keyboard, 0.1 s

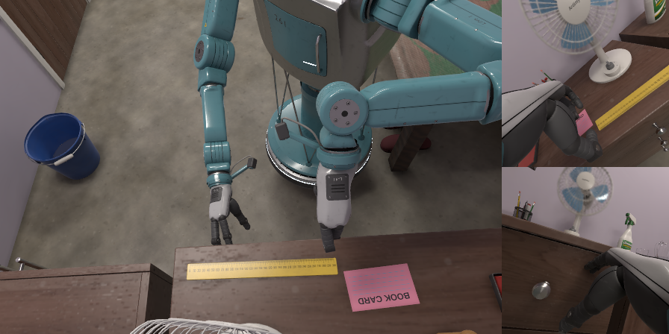R -121 824 259, 35 67 -65, -31 -58 -76, 96, tips 15 -12 123, 22 101 126, 5 103 125. L 65 603 213, -6 100 -1, -4 1 100, 30, tips 16 -15 107, 16 -78 107, 6 -43 74. Camera 930, -9 87 48, 99 11 0

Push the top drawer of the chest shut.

-
